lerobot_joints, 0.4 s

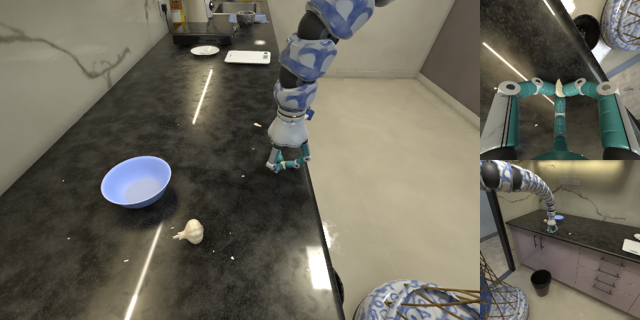R joints 2 27 -28 -6 -9 -20 -97, 641 274 850, 0 1 -100, -91 41 0, 12, tips 0 -16 132, 11 6 132, -12 7 132. Torso joints 722. Camera 382 658 1272, 55 -50 -66, -67 -74 0
{"j1.pos": 2.0, "j2.pos": 26.8, "j3.pos": -28.4, "j4.pos": -5.8, "j5.pos": -8.9, "j6.pos": -20.5, "j7.pos": -96.8, "grip.pos": 9, "thumb_x.pos": 0.0, "thumb_y.pos": -16.0, "thumb_z.pos": 131.7, "index_x.pos": 11.3, "index_y.pos": 6.1, "index_z.pos": 131.6, "middle_x.pos": -12.0, "middle_y.pos": 6.9, "middle_z.pos": 131.8, "t1.pos": 721.5}

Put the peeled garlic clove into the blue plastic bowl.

{"j1.pos": 3.0, "j2.pos": 26.9, "j3.pos": -29.0, "j4.pos": -5.9, "j5.pos": -9.0, "j6.pos": -20.4, "j7.pos": -106.2, "grip.pos": 0, "thumb_x.pos": 0.0, "thumb_y.pos": -14.0, "thumb_z.pos": 130.8, "index_x.pos": 10.5, "index_y.pos": 5.7, "index_z.pos": 131.9, "middle_x.pos": -9.1, "middle_y.pos": 4.9, "middle_z.pos": 128.9, "t1.pos": 721.5}
